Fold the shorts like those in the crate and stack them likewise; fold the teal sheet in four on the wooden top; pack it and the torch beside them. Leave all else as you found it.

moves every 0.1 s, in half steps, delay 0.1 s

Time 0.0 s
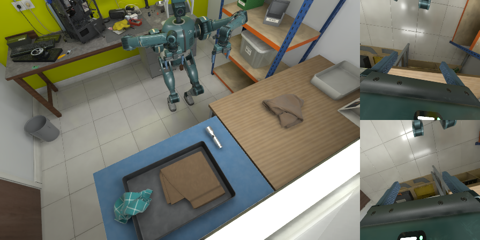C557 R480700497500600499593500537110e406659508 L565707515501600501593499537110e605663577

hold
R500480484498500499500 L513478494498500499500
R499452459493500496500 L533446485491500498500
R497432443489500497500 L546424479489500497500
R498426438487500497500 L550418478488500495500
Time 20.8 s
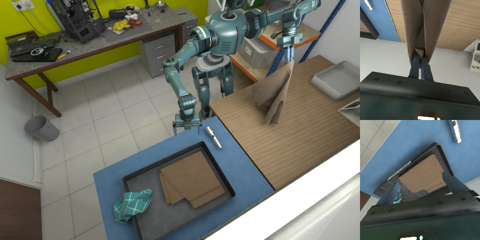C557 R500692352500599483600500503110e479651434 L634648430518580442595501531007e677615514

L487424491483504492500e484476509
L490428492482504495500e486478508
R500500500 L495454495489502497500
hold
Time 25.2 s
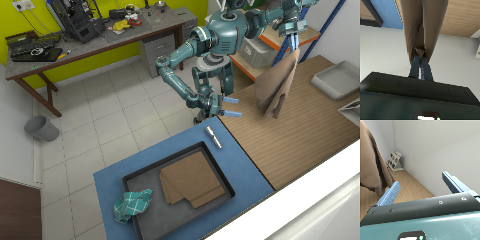C557 R560655366598502479480471406110e467657442 L631632428520571432596500528007e673609516

R482454480586522441500e481506520
R468466474586524441500e480502524
R457480470587524445500e476500527
R452498470587524447500e476502527
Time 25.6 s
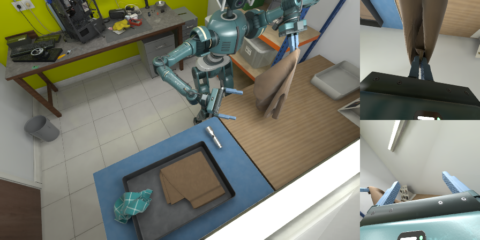C557 R556646361588481456468543416110e463658446 L631632428520571432596500528007e673609516

R452516476586524451500e477504529
R455534487589522455500e475504532
R461550500590518457500e475502532
R468562513588516459500
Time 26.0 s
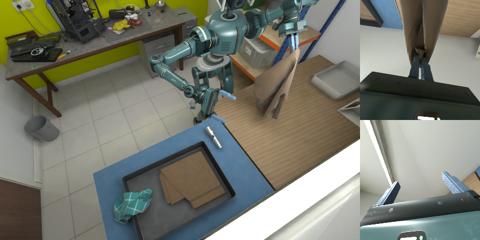C557 R546651357573490432483593468110e458658452 L631632428520571432596500528007e673609516

R476570527587512464500
R486574541584510467500
R497574557583508469500
R502572568580506474500
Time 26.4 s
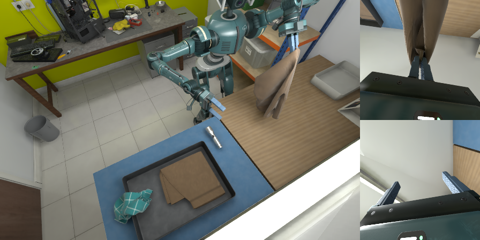C557 R541666364567517428510594531110e454659459 L631632428520571432596500528007e673609516

R506564575575502477500
R512558580571500479500
R513550586568500481500e489506522
R513542586560498486500e491508521
